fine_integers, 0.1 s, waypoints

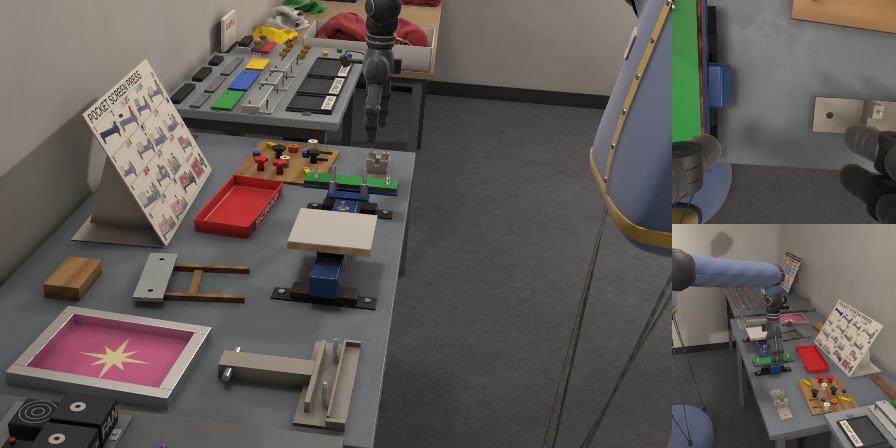R 565 -558 167, 1 1 -100, -2 -100 -1, 85, tips 0 -56 177, 15 51 178, -15 51 178. Base. Camera 476 1348 801, 8 -90 -42, -99 -11 5
56524,-55823,16678,-31294,364,-109,8452,0,-5601,17687,1517,5092,17808,-1517,5110,17814,0,0,0

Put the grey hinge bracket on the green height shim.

55555,-66673,15392,-31349,425,-101,7561,0,-5233,17633,1517,5031,17808,-1517,5054,17766,-16,21,-3
